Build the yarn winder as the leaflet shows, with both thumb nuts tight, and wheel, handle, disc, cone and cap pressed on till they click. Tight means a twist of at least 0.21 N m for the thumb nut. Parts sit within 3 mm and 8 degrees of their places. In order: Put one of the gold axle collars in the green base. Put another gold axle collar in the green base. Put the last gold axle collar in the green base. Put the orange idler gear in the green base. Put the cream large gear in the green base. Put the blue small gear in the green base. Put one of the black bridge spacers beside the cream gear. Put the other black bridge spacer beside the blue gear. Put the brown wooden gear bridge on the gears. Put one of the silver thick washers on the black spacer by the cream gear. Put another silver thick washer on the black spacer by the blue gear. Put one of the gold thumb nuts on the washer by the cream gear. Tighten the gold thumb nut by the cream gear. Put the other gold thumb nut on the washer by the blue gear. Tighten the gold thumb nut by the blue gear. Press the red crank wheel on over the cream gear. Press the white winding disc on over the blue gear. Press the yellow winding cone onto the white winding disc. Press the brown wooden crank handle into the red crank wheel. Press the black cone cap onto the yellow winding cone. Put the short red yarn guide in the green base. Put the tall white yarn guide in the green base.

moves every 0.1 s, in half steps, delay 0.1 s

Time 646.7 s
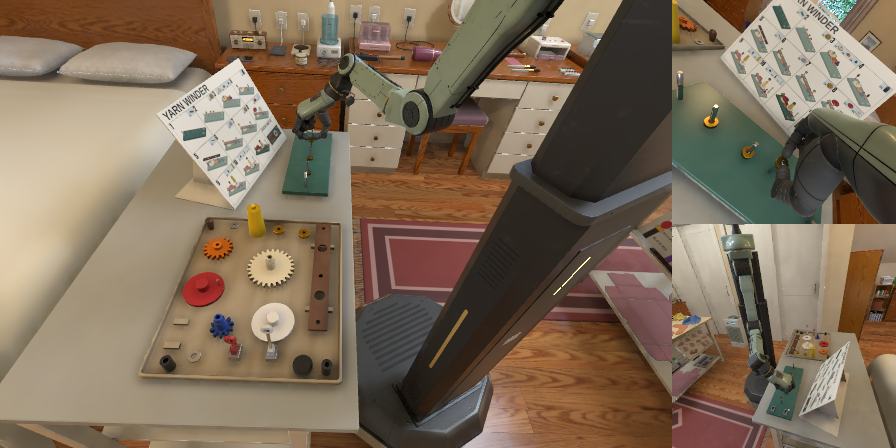C544 R489641497499600500400499495006t522538629i524571631m508554576r487551567e560578428

R500540497
R500536497
R500528497
hold
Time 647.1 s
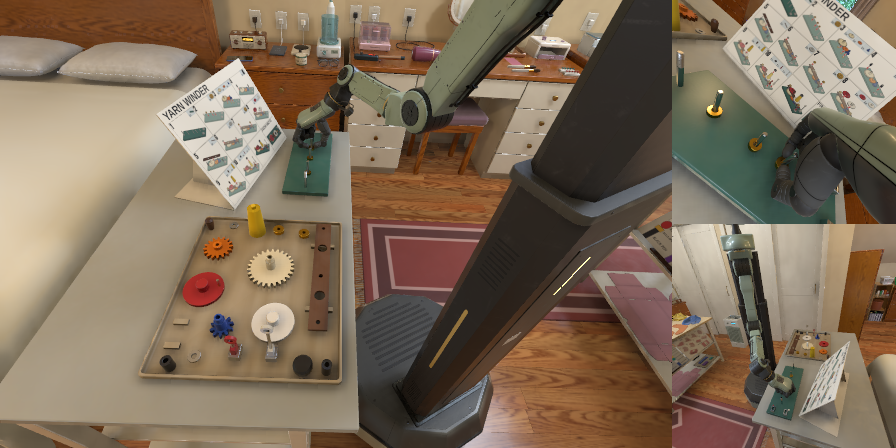C544 R489648497499600500400499495006t521538629i524571631m508554576r487551567e559577429

R500506497
hold
hold
Rt501505498i500495498
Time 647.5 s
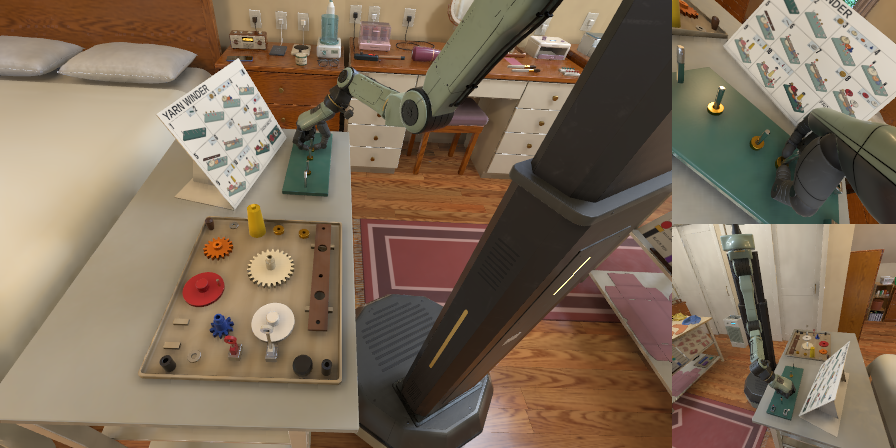C544 R489650497499600500400499495006t521538629i524571631m508554576r487551567e559577429

Rt500502499i500498499
Rt500499500i500501500
hold
Rt500499500i500502500
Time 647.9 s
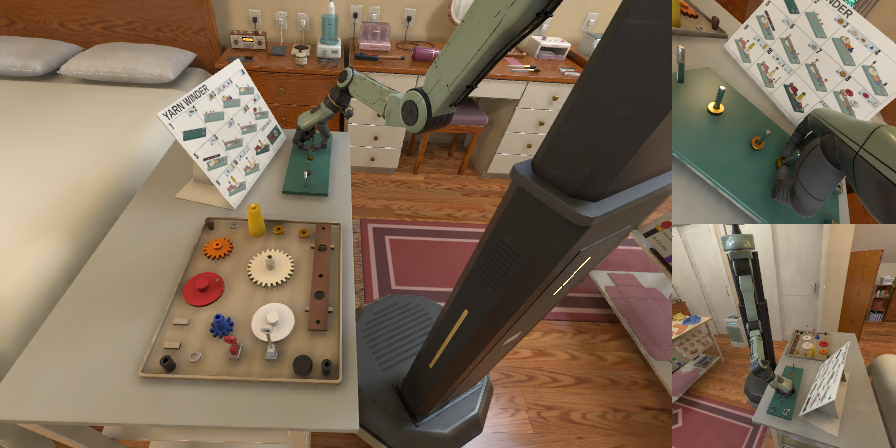C544 R489650497499600500400499495006t521537628i524571631m508554576r487551567e559577429

Rt500498500
Rt501496500i500503500
Rt500497500
R500496500t500499500
R500480500t500499500i499504500m500499503r500499504
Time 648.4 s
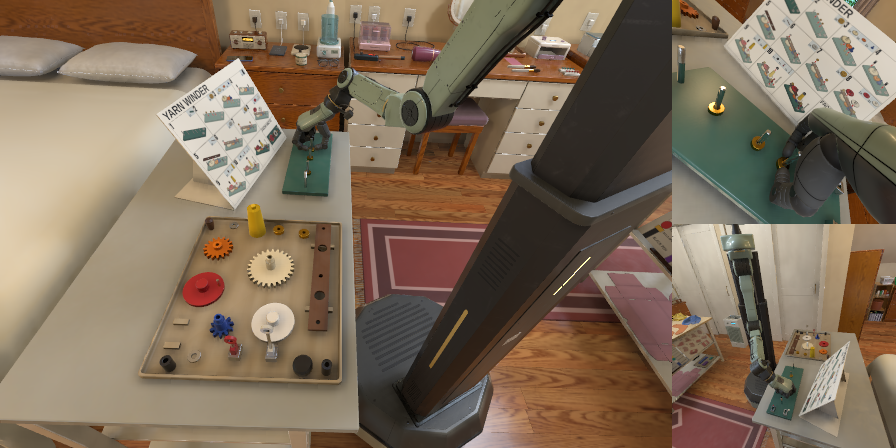C544 R489650497499600500400499495011t521534628i524575631m508554576r487551567e559577429

R498464499t501500500m500500506r500498506
R493450486m500500509r500499506
R486444470t501501500m500500508r500499507
R477444450498498499500m500500507r500499506
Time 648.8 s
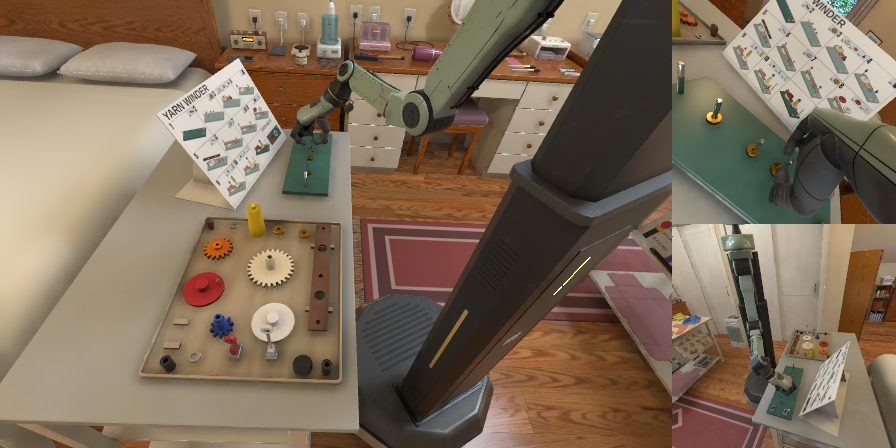C544 R488643496498600500400499495013t522533628i523578631m508553582r487550572e560578427

R468450429498496499500m500499504r500499505
R462458417500496500500i500500499r500499503
R459466409498496499500m500500501
R457472407498496499500m500500501r500500501
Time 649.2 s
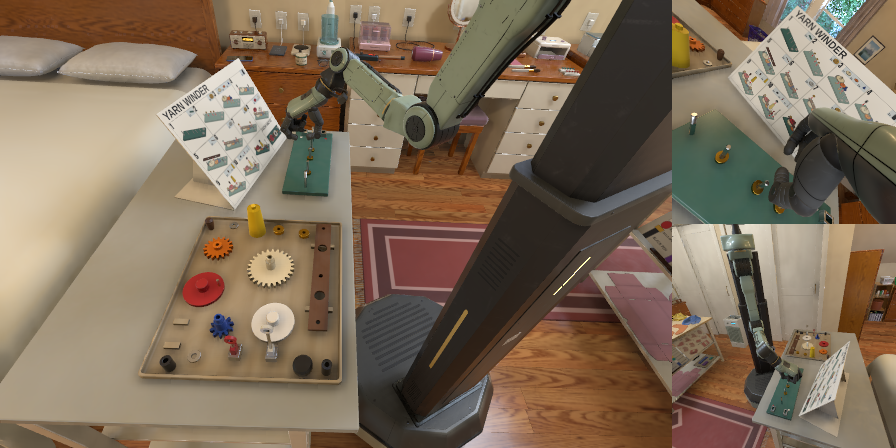C544 R482631481499600501400499493012t522534628i523579631m508552589r487548579e561582418

R456476406500496500500
R456482406499494502500
R457484405497494500500
R457488405497496500500
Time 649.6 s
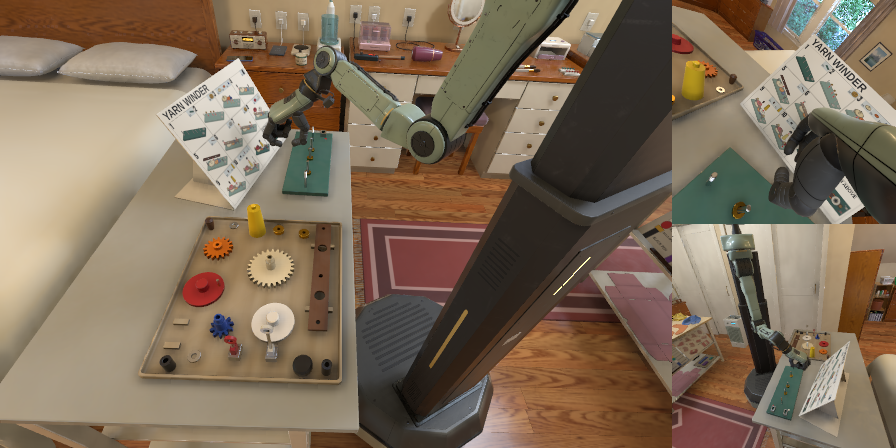C544 R472626460500600501401500489012t522534628i523579630m508552590r487548580e562584409

R457490405499496502500
R457492405499496502500
R455494403499496502500
R455498403500494500500
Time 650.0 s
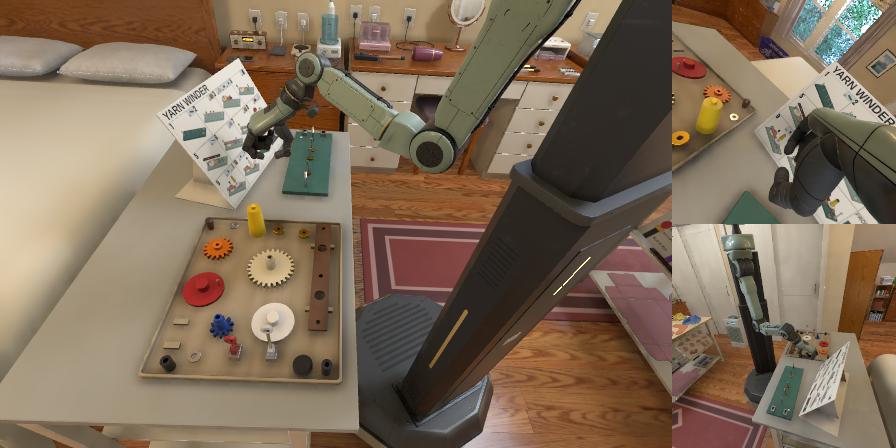C544 R462623439500600500401500486012t522534628i523579630m508552590r487548580e562585402

R456500406
R456504406497496500500
R457508405499494502500
R457512405499496502500
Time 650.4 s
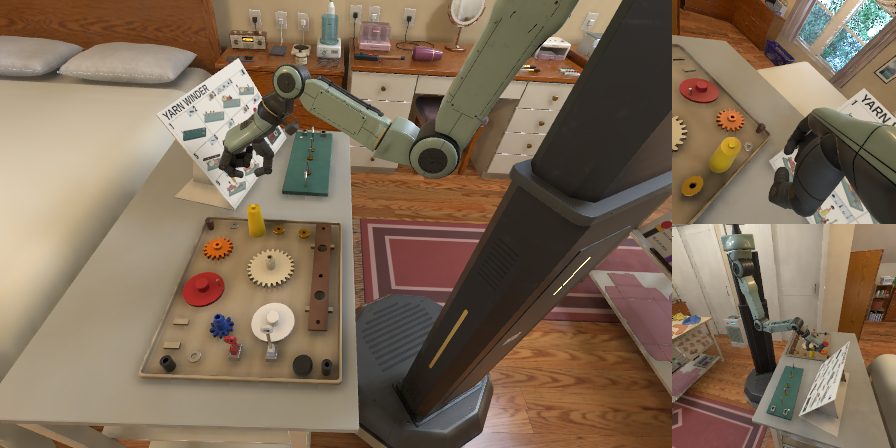C544 R452624418501600501401501483012t522534628i523579630m508552590r487548580e559585398

R457516407499496502500
R457524410499496502500
R461532416499496502500
R469538430499496502500
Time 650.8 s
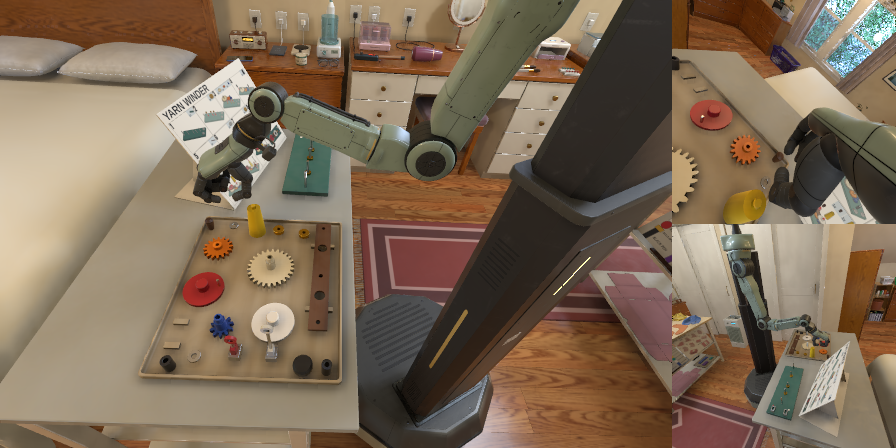C544 R442627397501600501402501480012t522534628i523579630m508552590r487548580e555584395

R478542448
R486540470
R495534488
R498518499
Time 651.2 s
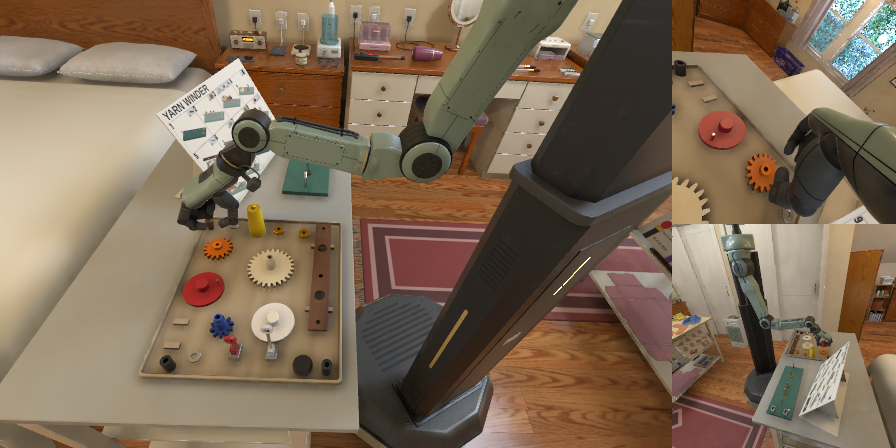C544 R437636384501600501402501478012t522534628i523579630m508552590r487548580e551583392

R500506500
hold
hold
R502512501
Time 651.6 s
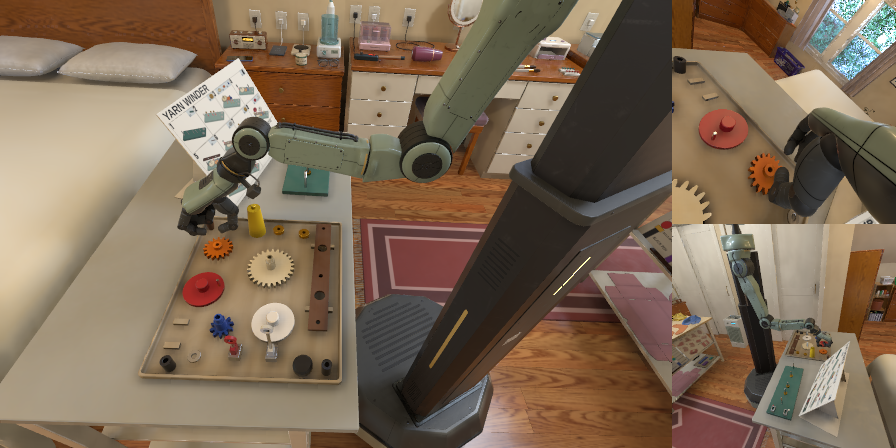C544 R437639384500600500402500478012t522534628i523579630m508552590r487548580e551583392

R502528501
R500538500
R500542500
R500536500
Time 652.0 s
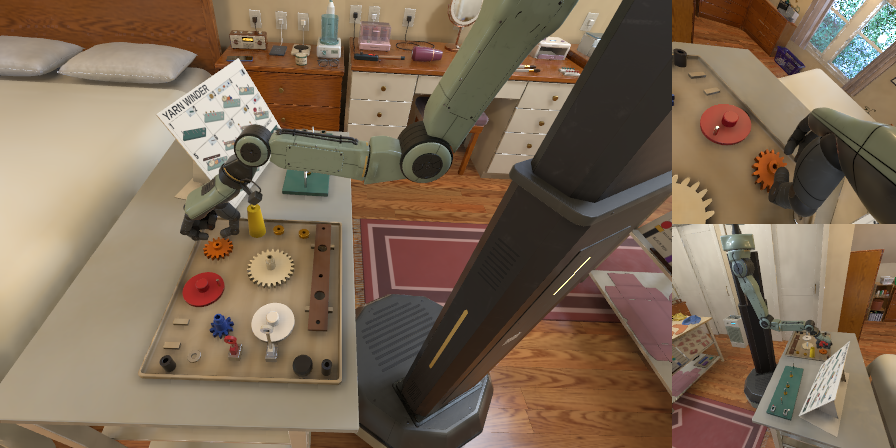C544 R437644384500600500402500478012t522534628i523579630m508552590r487548580e551583392

R500524500
R500510500
hold
hold
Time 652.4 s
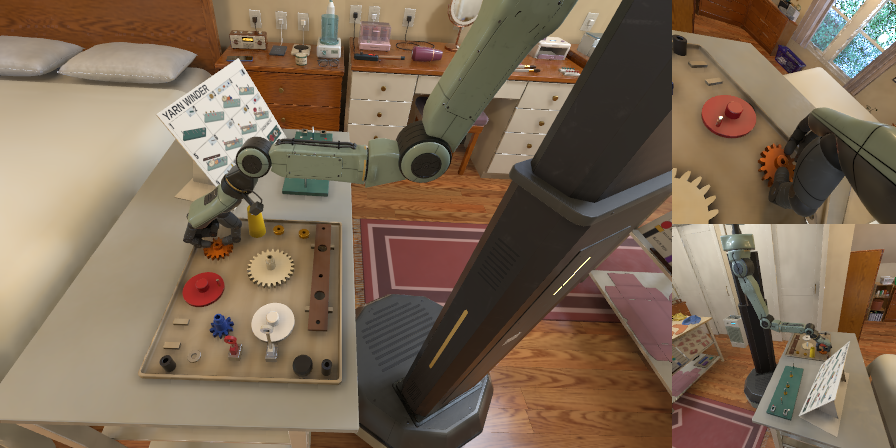C544 R437650384500600500402500478012t522534628i523579630m508552590r487548580e551583392

R500500500t500503500i500497500
Rt500505500i501495500
hold
Ri501495500
Ri500495500
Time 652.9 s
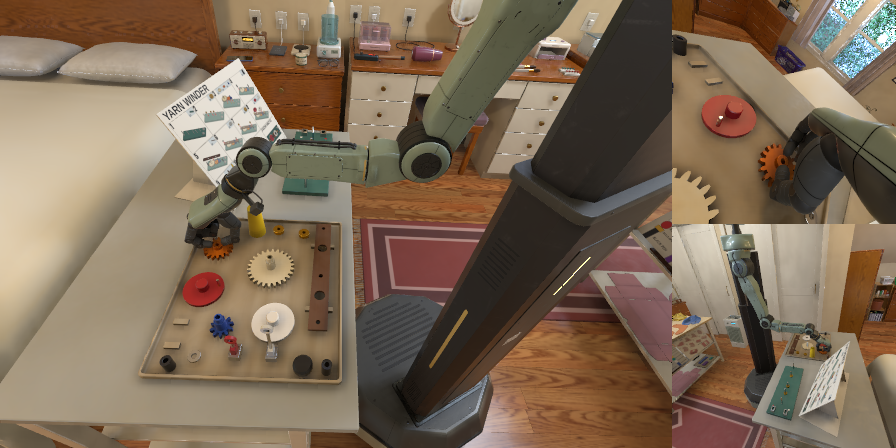C544 R437650384500600500402500478006t522538628i524575630m508552590r487548580e551583392

Rt500497500i500499500
Rt500501498i500498498m500500498r500500498
Rt501504498i501497498m500499496r500500496
Ri501495498
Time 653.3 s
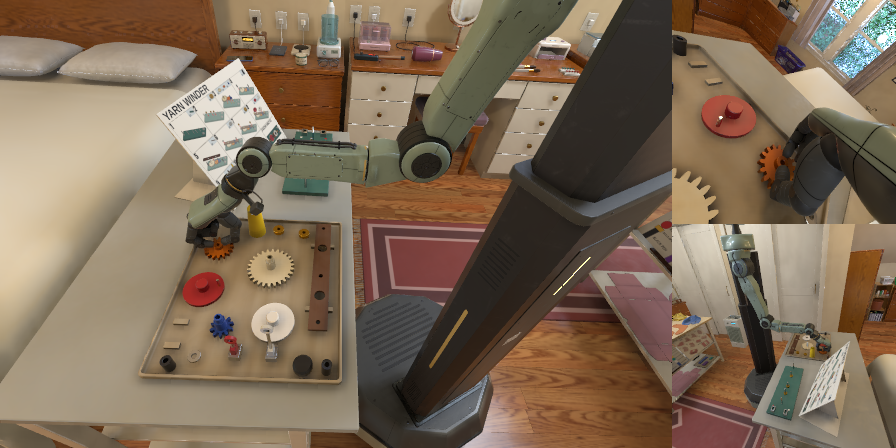C544 R437650384500600500402500478006t522537628i524572630m508552589r487548579e551583392

Rt501505498m500500496r500500496
R500496500t500506498i501494498m500500496r500500497
R500488500t500507497i501493497m500500496r500500497
R500484500t500508497m500500496r500501497
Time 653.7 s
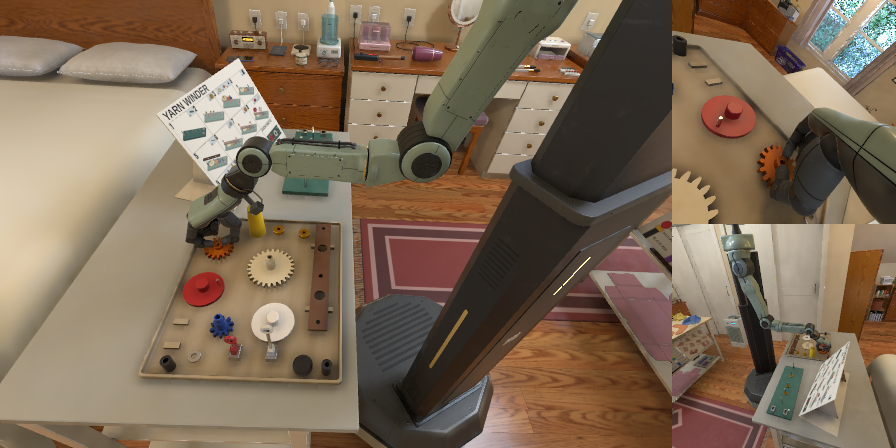C544 R437649384500600500402500478005t523537628i524572630m508552583r487548574e551583392

R500482500m500500496r500501497
R500480500
R500478500m500501497r500501497
R502484501
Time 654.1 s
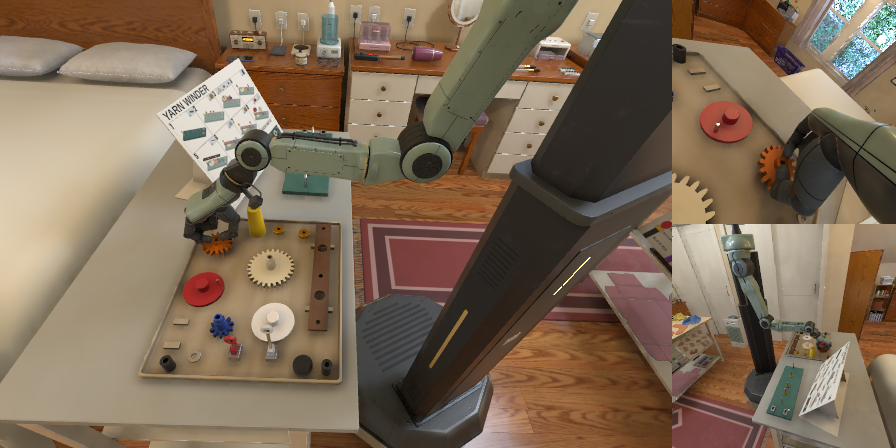C544 R437645384500600500402500478005t522537629i524572630m508552579r487549571e551583392

R500492500
Rm500501498r500501498
hold
hold
R501484506
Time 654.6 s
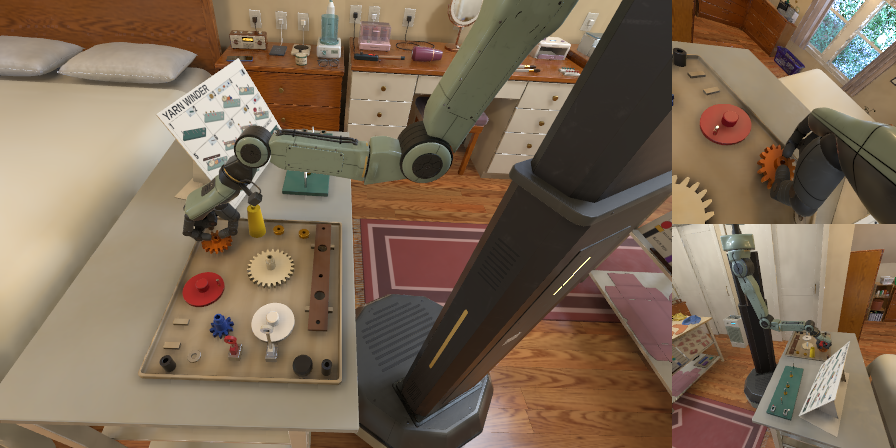C544 R437643384500600500402500478006t522537629i524572630m508554576r487551567e551583392

R501466514
R503456531
R508454550
R511458571
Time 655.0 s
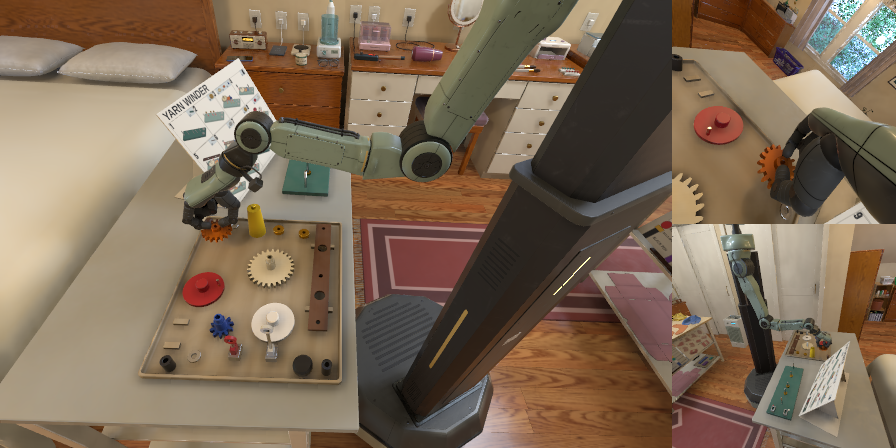C544 R437636389500600500402500478006t522537629i524572630m508554576r487551567e551583393

R515464585
R519470593
R522476596500502500500
R525482596
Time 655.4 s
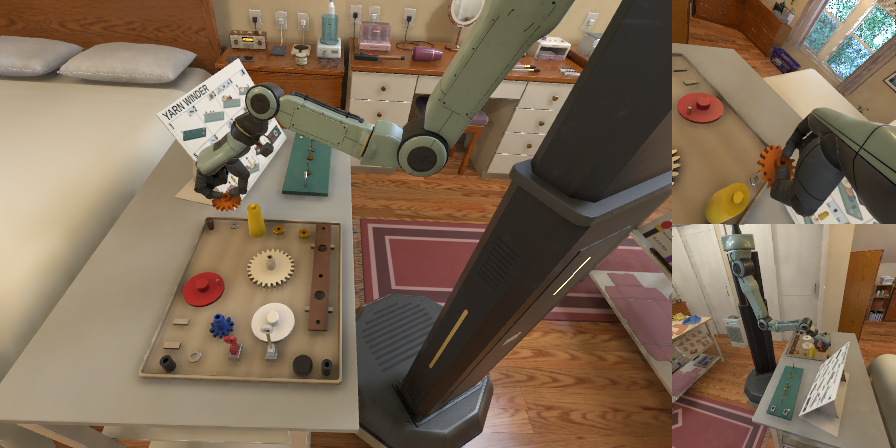C544 R441628408499600500402499478006t522537629i524572630m508554576r487551567e552583397

R530486595
R533488595500502500500
R537492593
R543494593
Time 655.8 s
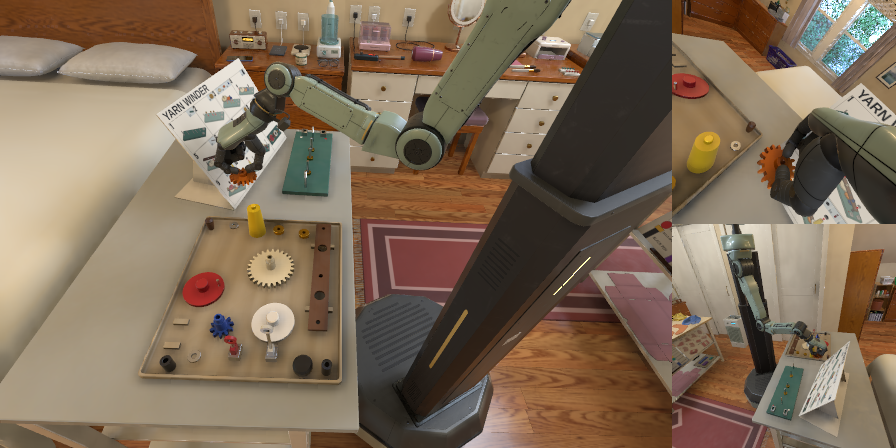C544 R448625429499600499402498480006t522537629i524572630m508554576r487551567e553583403

R544496591501502498500
R547498588
R552500587
R555502584500502500500
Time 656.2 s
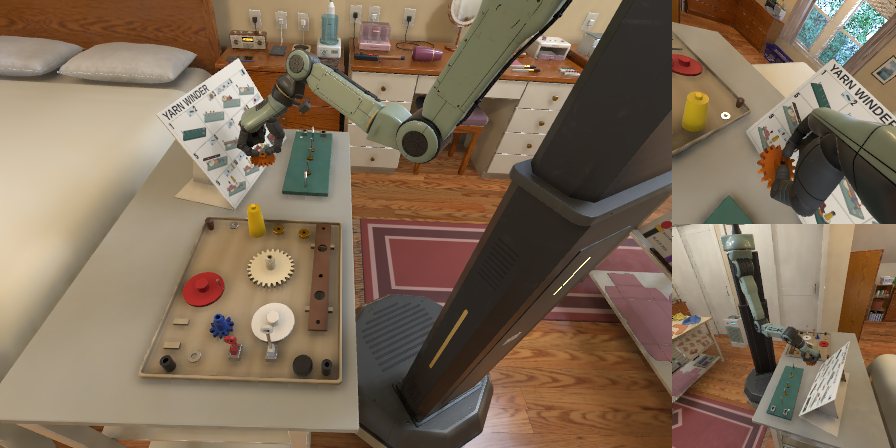C544 R458624449498600499402498480006t522537629i524572630m508554576r487551567e555582409

R559506582
R563508581
R563510578501502498500
R565514572t501507497i501494497r500501500
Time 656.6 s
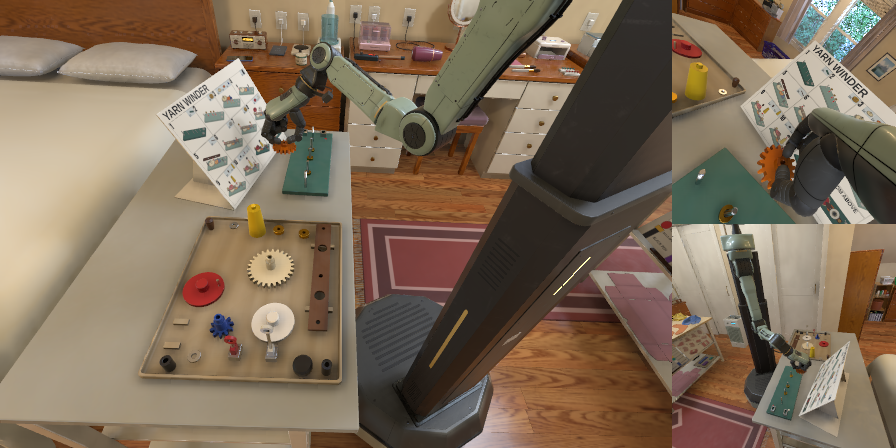C544 R472626468498600499402498481006t522537629i524572630m508554576r487551567e558582414

R565516566t501506498i501494498
R557520557500502500500t501505498i501495498
R546522545i501496498
R530526527
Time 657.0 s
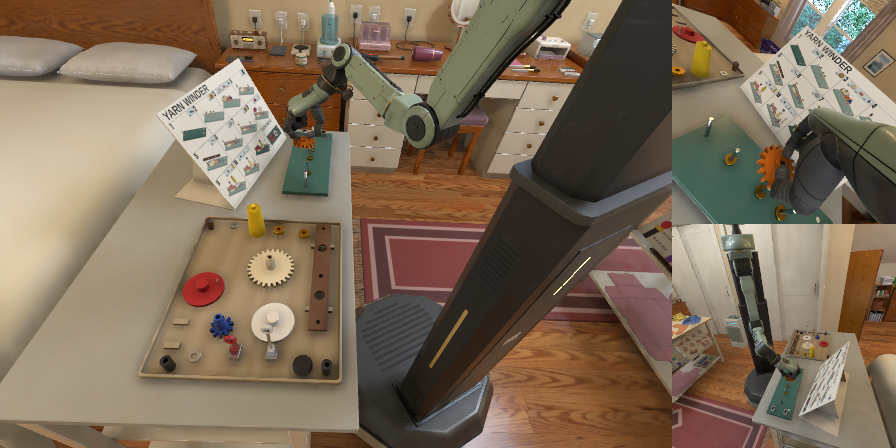C544 R485630481497600499402497483006t523537629i524572631m508554576r487552567e561581420

R514524511i500495498
R505514504t500506498
R502504501i501495498
hold
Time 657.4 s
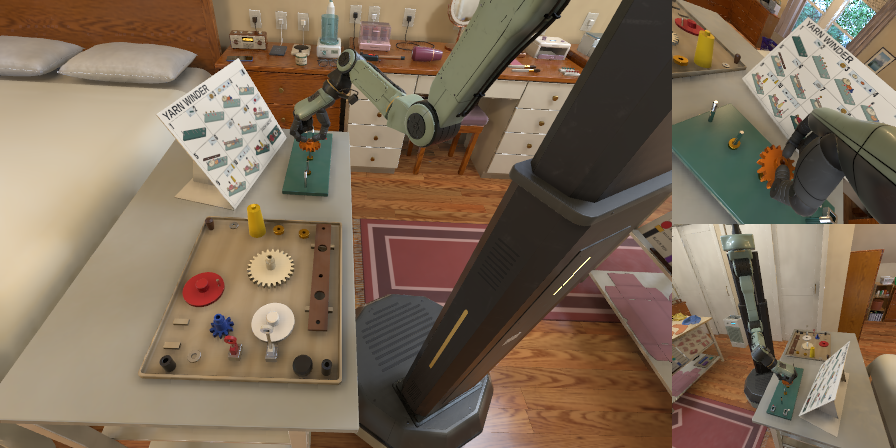C544 R488634484498600499402498483006t522538629i524572631m508554576r487552567e562581421

hold
R500504500501498498500
R500510500500496500500
R500510500
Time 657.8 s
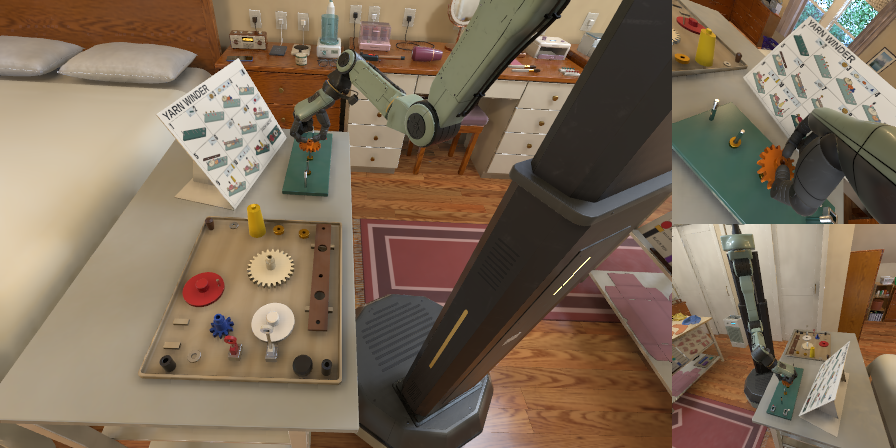C544 R488635484498600500402498482006t522538629i524572631m508554576r487552567e562581421

R500508500
R500508500
R500508500
R500506500
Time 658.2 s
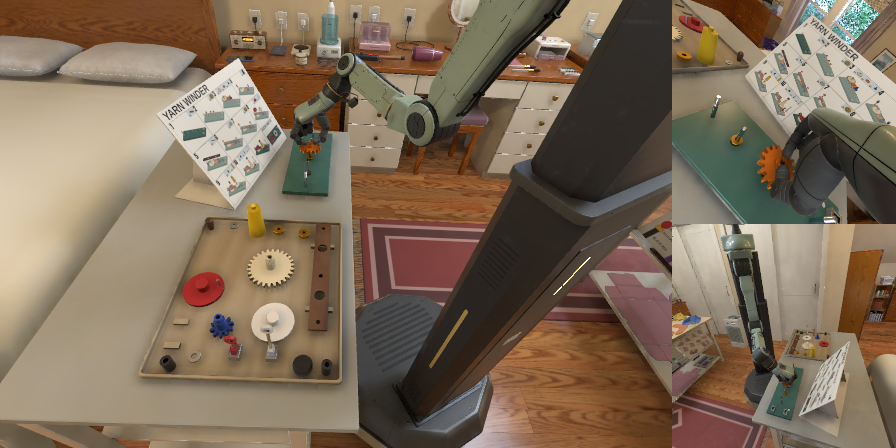C544 R488637484498600499402498481006t522538629i524572631m508554576r487552567e562581421

hold
hold
hold
R500508500
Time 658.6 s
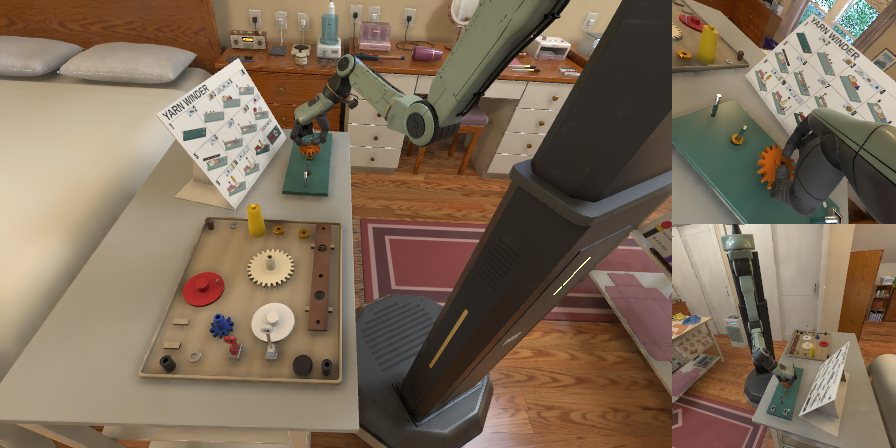C544 R488637484498600499402498481006t522538629i524572631m508554576r487552567e562581422

R500518500
R500524500
R500526500
R500522500
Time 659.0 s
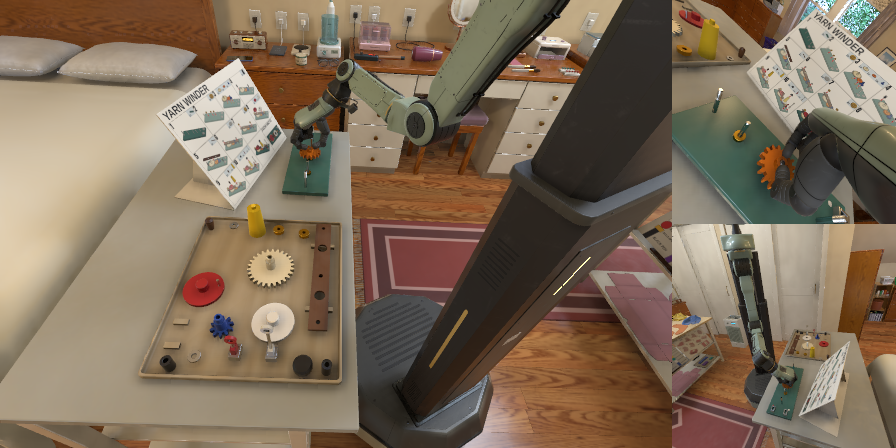C544 R488642484498600499402498481006t522538629i524572631m508554576r487552567e562581422

R500514500
R500506500
hold
hold
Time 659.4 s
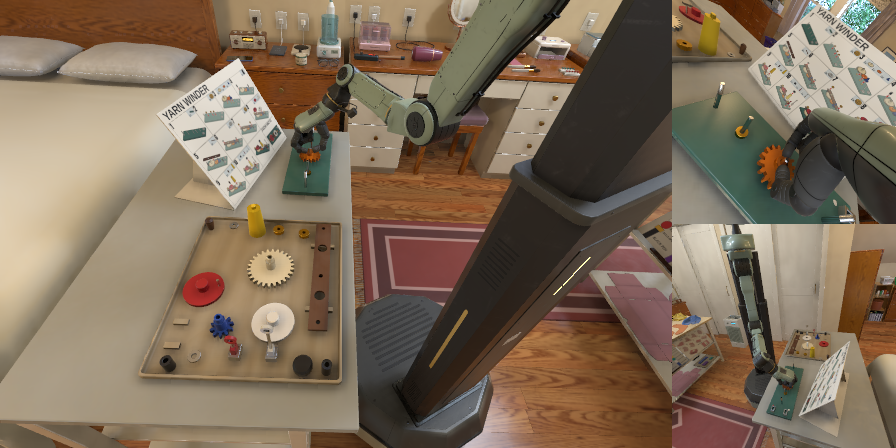C544 R488644484498600499402498481006t522538629i524572631m508554576r487552567e562581422

Rt500503499i500497499
Rt501500500i500499500
Rt500499500i500501500
hold
Rt500498500i500502500
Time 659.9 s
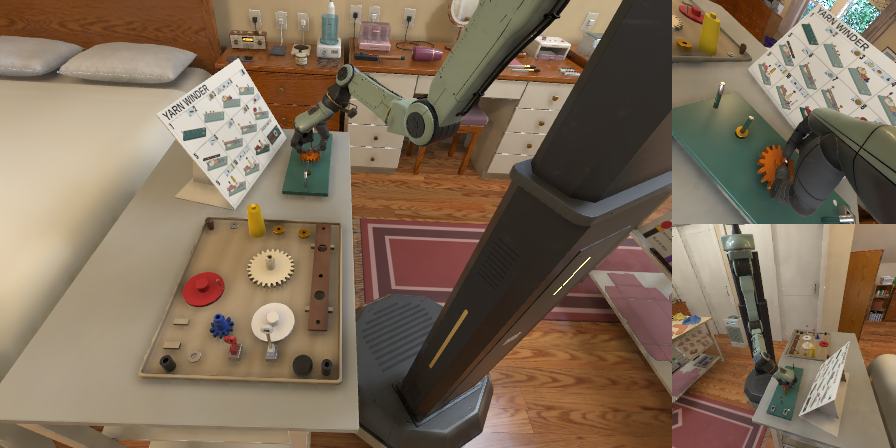C544 R488644484498600499402498481007t522537629i524572631m508554576r487552567e562581422

Rt500498500i500502500
Rt500497500i500505500m500499503r500499502
Rt500499500i499504500m500499507r500497507
Rm500501508r500497508
Rt500501500m500500507r500498508
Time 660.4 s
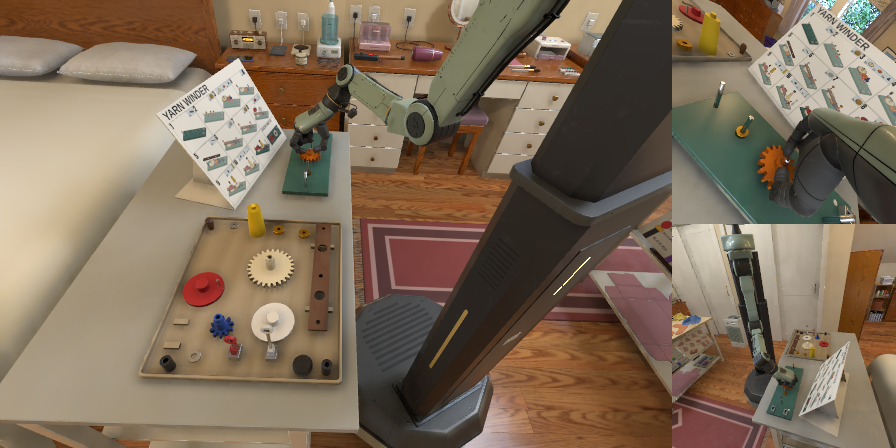C544 R488644484498600499402498481011t522535629i524577631m508553579r487551570e562581422

R500492500m500500507r500499506
R500478500
R500474500m500500504r500500502
Rr500500501
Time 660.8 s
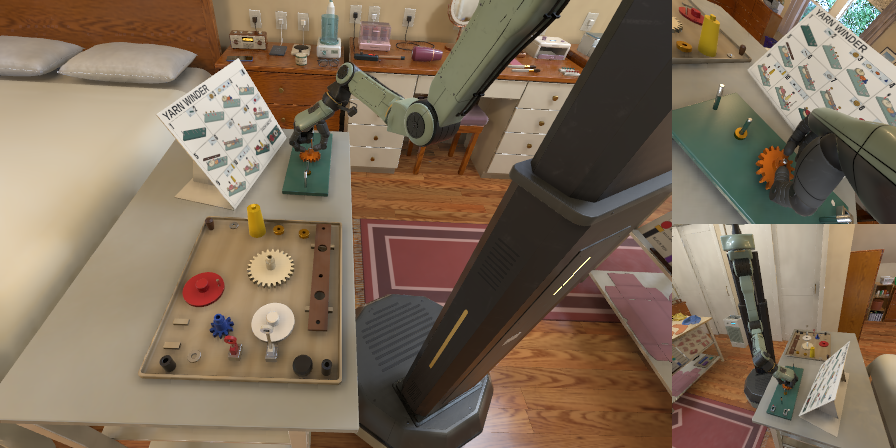C544 R488642484498600499402498481011t522535629i523578631m508553588r487548579e562581422

hold
hold
hold
Rt500499501i500501502m500500501
Rt500493509i499511512m499501511
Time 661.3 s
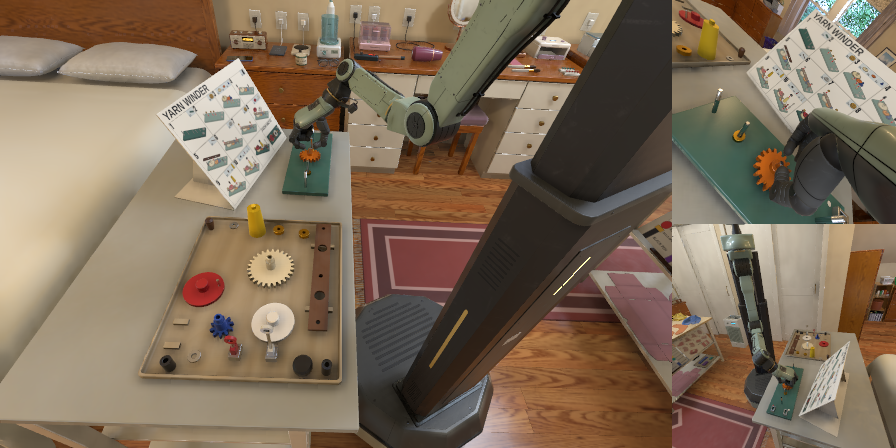C544 R488641484498600499402498481011t522535629i523578631m508553590r487548579e562581422

Rt500477519i501527519m498511537
Rt500461518i505540515m499544555
Rt500461509i505532506m501569546
Rt498474500i506516500m502553522
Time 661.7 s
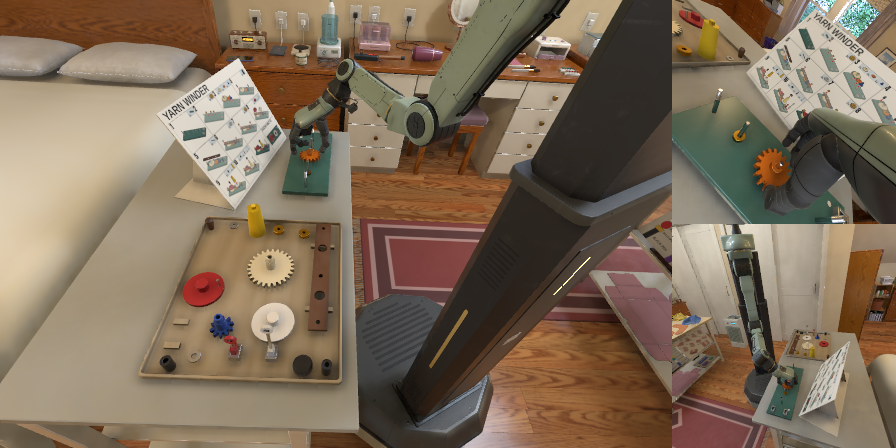C544 R488641484498600499402498481071t522505649i525613651m506576639r487548579e562581422

Rt497488498i504507499m502530503
Rm501513500
hold
Rm500505500
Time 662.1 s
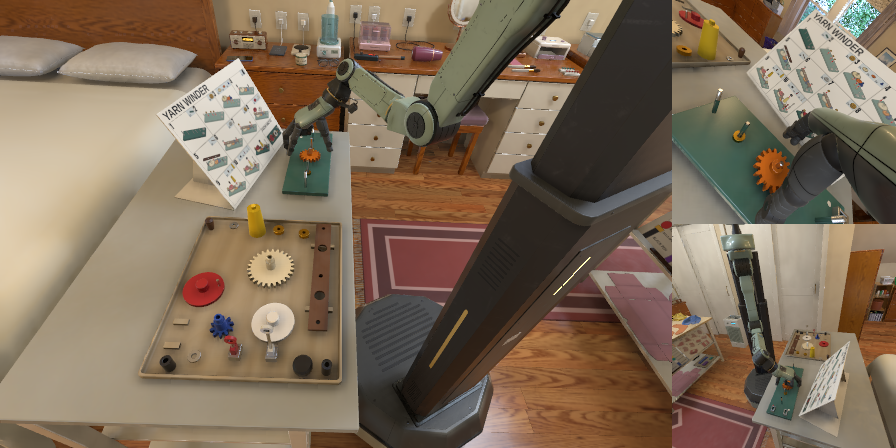C544 R488641484498600499402498481115t519487647i530624650m508623650r487548579e562581422

R499494492t500503501i500497500m500493500
R498484477500502500500t500507501i500494500m500489499
R495478459500506500500t500510501i501491500m500488500
R492474441500508500500t500511501i501492499m500490500
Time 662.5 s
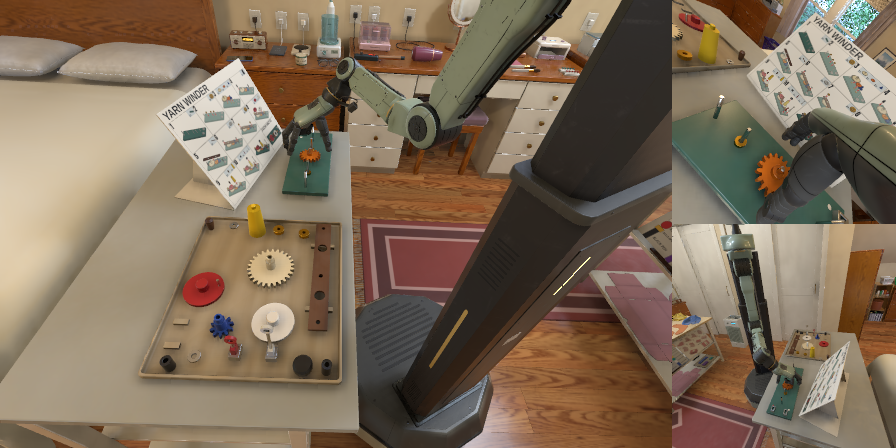C544 R488638481498600499402498482106t519492649i530618651m508617650r487548579e562581420

R490474427501508498500t500510500i500492499m500490500
R488474420500508500500t500510500i500492500m500490500
R486476416500510500500t500511500i500490500m500489500
R488478415498510499500t500511500i500490500m500489500
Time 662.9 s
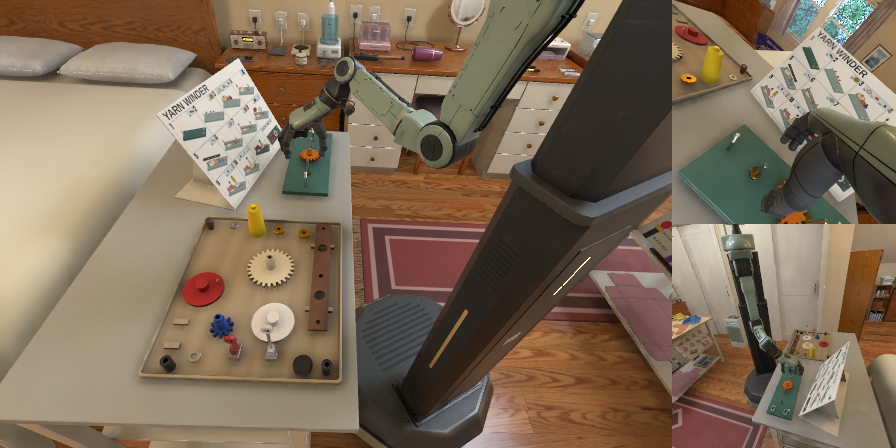C544 R485632465498600500401498489082t519505649i531607650m508604650r487548579e567585407

R490480414498510499500t500511500i500489500m500489500
R488480415499510502500t500510500i500489500m500489500
R488482415499510502500t500509500i500489500m500489500
R488482415500510500500t500509500i500489500m500495500
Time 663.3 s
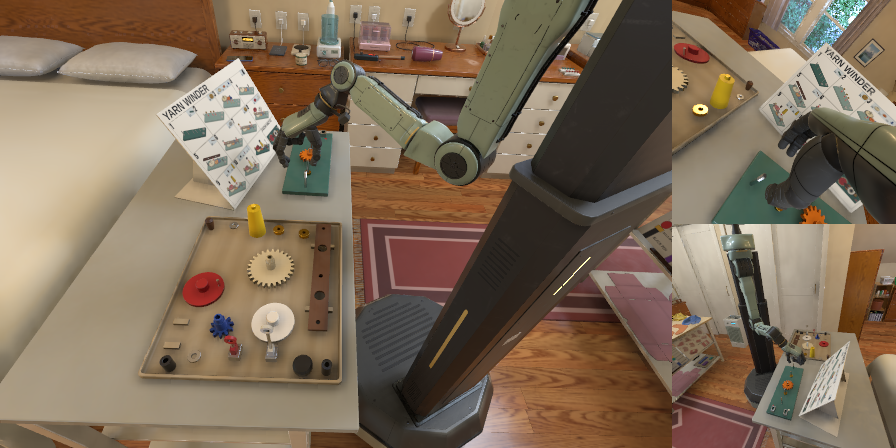C544 R483628445499600500400499497055t519518649i531593650m508590650r487548579e575587395

R488484415500510500500t500509500i500495500m500495500
R489484413497510500500t500508500i500495500m500496500
R489486413497510500500t500501499
R489488413499510502500t501500500i500498500m500499500
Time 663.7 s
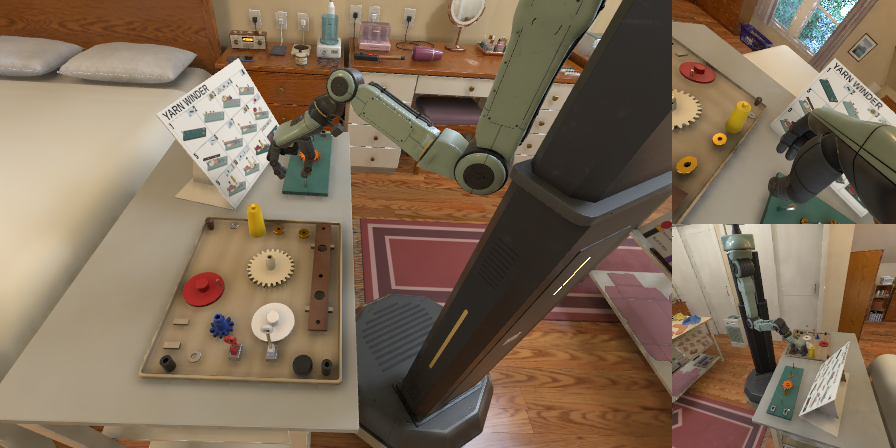C544 R480624426499600501400499506037t519528649i531585650m508584650r487548579e583587389

R486488413499510502500t501500500
R487490412498510499500t501506499i500497499m500498499r500500499
R487492412498510499500t500501500i500499500m500499500r500500501
R489494413497510500500t500501500i500499500r500500501
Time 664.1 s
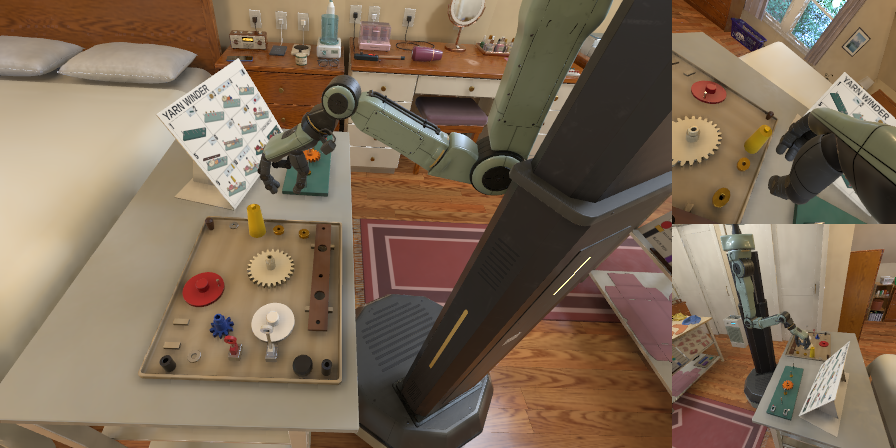C544 R477621407500600501401500514033t520530648i531582650m508582649r487548579e589587388

R489496413497510500500t500504500i500498500m500498500r500500499
R489500413498510499500t499500500i500501500m500501500r500501500
R487506412500510500500i500501500r500501500
R486512413499510502500r500500501
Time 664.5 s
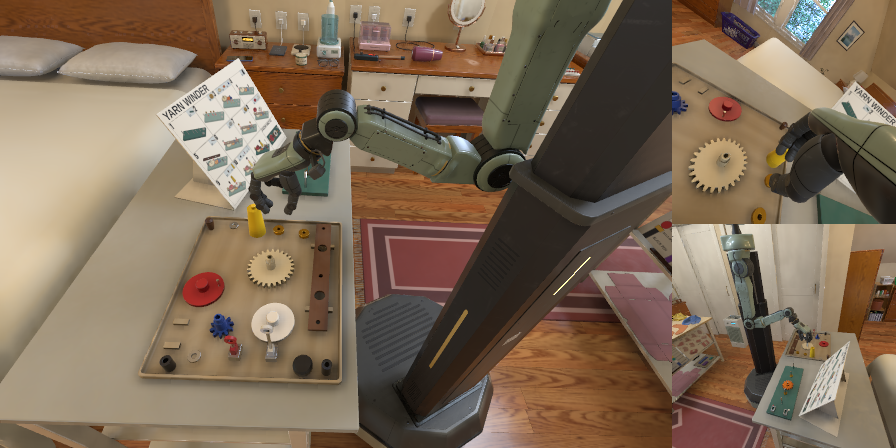C544 R475621387500600501403500522032t520531648i531582650m508582650r487549579e588587391

R488522420497508500500t500499500
R491530433498506499500
R494534454498504499500
R496534476497502500500
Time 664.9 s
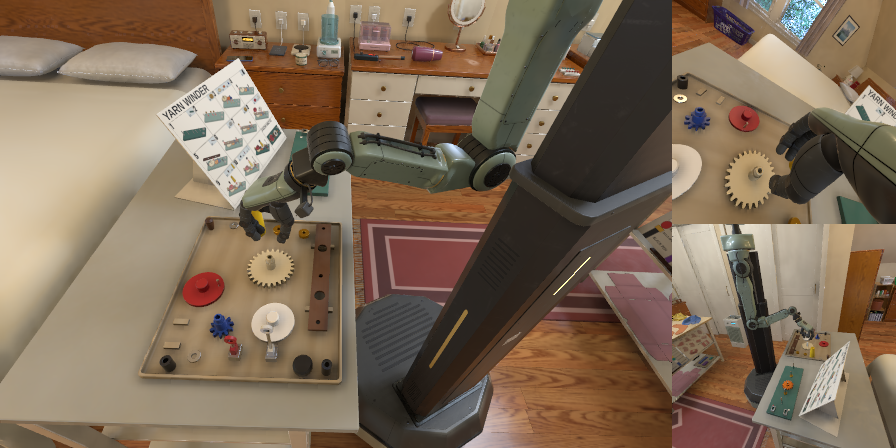C544 R472626371500600501404500528034t519529648i531583650m508583650r487549580e583587392

R499526492
R501512498
hold
R500500500
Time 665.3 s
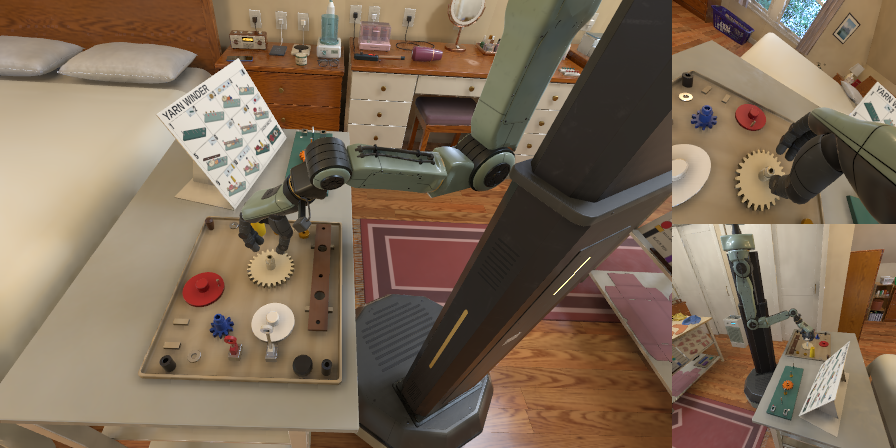C544 R472631369500600500404500529034t519529648i531583650m508583650r487548580e583587392

hold
R500506500
R501516498
R501528498
R500536500
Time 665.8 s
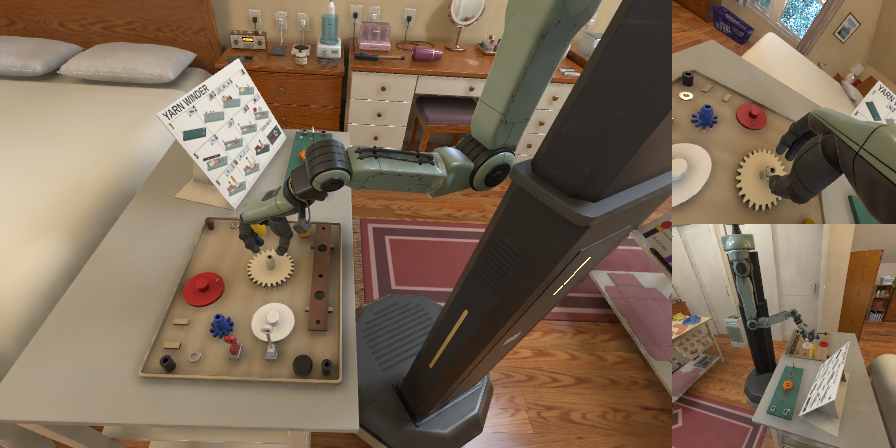C544 R472633369500600500404500529034t519529648i531583650m508583650r487548580e583587392

R500540500
R500538500
R500532500
R502524501
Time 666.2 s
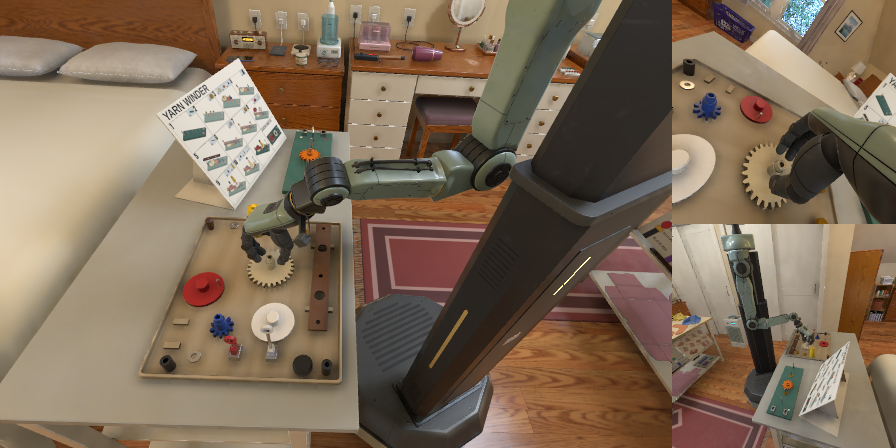C544 R472641368500600500404500529034t519529648i531583650m508583650r487548580e584587392

R502514501
R500506500
hold
hold
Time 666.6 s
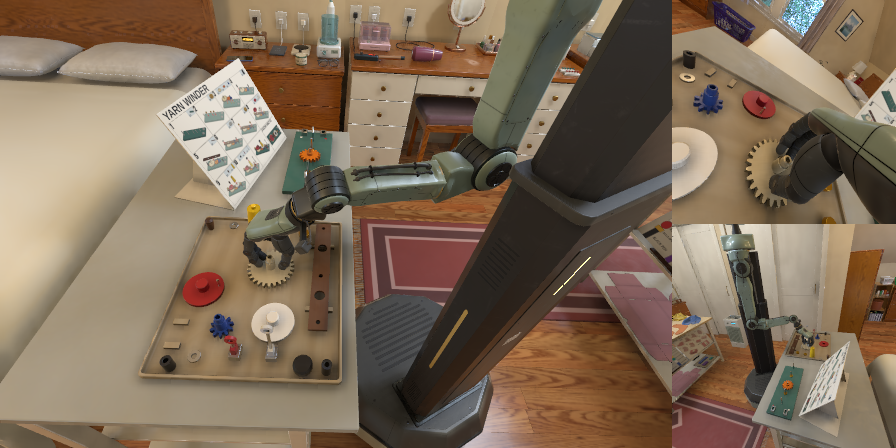C544 R472645369500600500404500529034t519529648i531583650m508583650r487548580e584587392

Rt500503500i500497500m500497500
Rt500504500i500495500m500495500
Rt500504500i500495500
Rt500504500i500495500m500495500
Rt500503500i500495500m500495500
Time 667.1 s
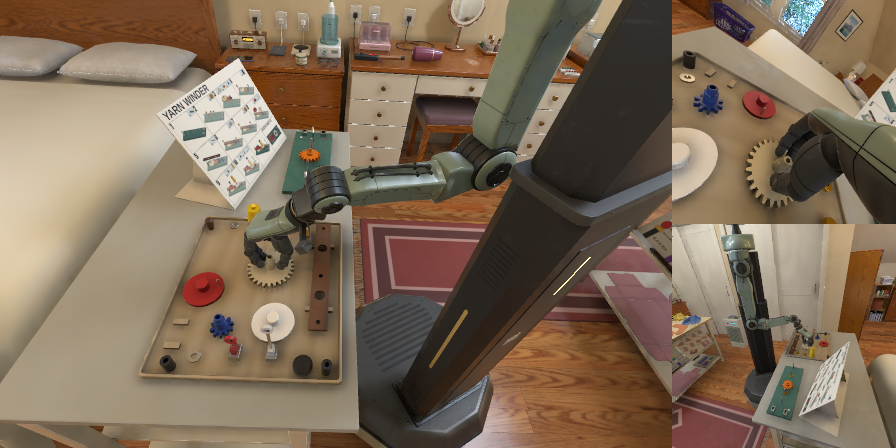C544 R472645368500600500404500529026t520533648i531578650m508578650r487548580e584587392

Rt500503500i500495500m500495500
Rt500503500i500495500m500495500
Rt500504500i500495500m500495500
Rt500504500i500495500m500495500
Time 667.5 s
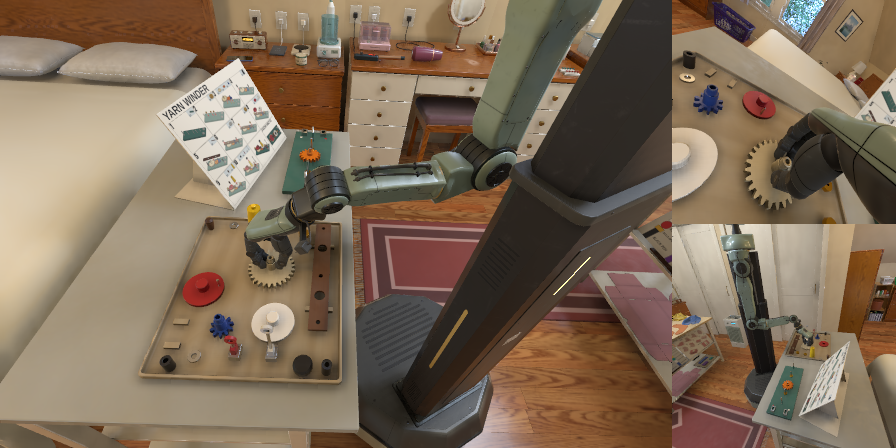C544 R472645368500600500404500529016t520537648i531572650m508573650r487548580e584587392

Rt500499500i500494500m500500499
Rt500504499i499498499m500498499r500500499
Rt501512497i499496498m499495498r500500497
Rt501515496i499496498m499494498r500500496
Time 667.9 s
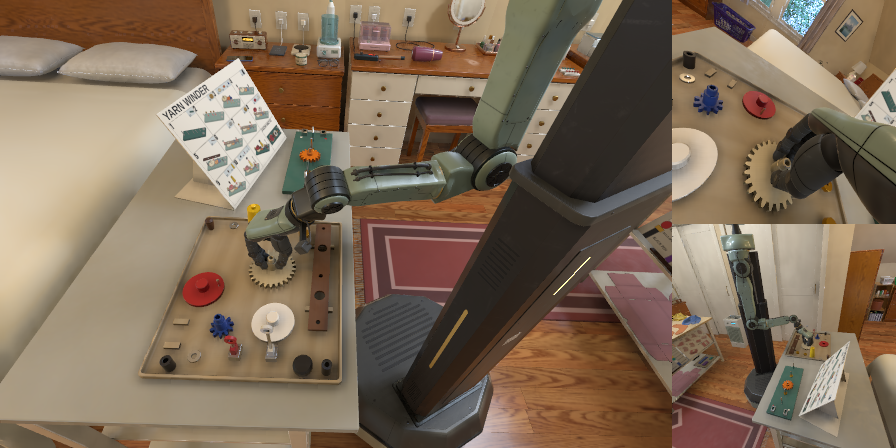C544 R472645368500600500404500529014t519537649i531569650m508571650r487548580e584587392

Rt501512497
R500496500t501512497i499494498r500500496
R500490500m500494497
R500482500t501514496i498492497m500493497r500500497
